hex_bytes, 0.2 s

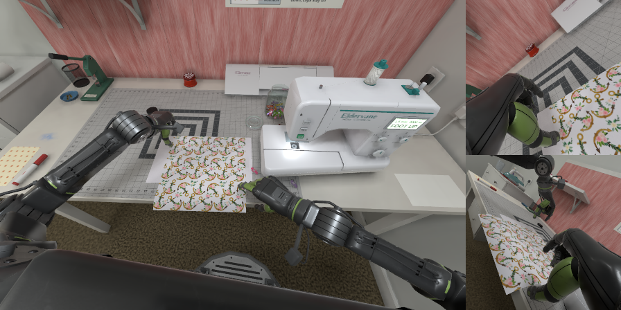R 50 503 222, -43 83 35, -63 -55 55, 44, tips 15 6 124, 15 88 125, 7 43 75, -10 41 66, -21 39 59. L -222 480 453, 1 98 19, -3 19 -98, 45, tips 15 -6 124, 15 -87 125, 6 -43 75, -10 -40 66, -21 -39 59. Base. Head 8 53. Camera 581, 0 80 60, 100 0 0

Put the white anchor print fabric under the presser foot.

75E94388C90B7799258B88008008008008008008008008008008008008008008007FE7FC8048008008008B2800800800800800800800800800800800800800800800800800800800800
